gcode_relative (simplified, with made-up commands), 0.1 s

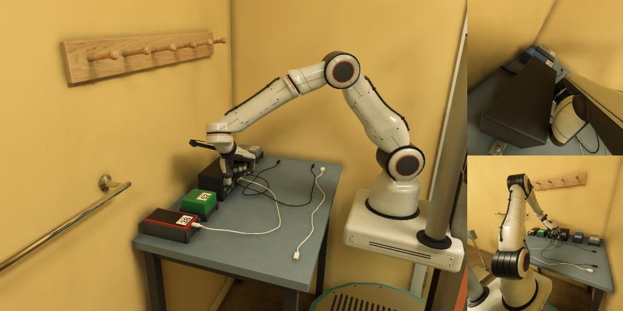R 613 90 40, 1 -5 -100, 1 -100 5, 1, tips 24 51 154, 27 84 157, 9 64 89, -15 61 79, -31 60 73. Base. Camera 70 1157 620, 42 -83 -36, -89 -45 -2

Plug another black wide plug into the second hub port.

G91 G1 X-0.8 Y-0.2 Z-0.3 A0.0 B0.0 C0.0 S1.1
M100 (thumb) -0.3 -4.0 1.5
M100 (index) -0.4 4.4 2.0
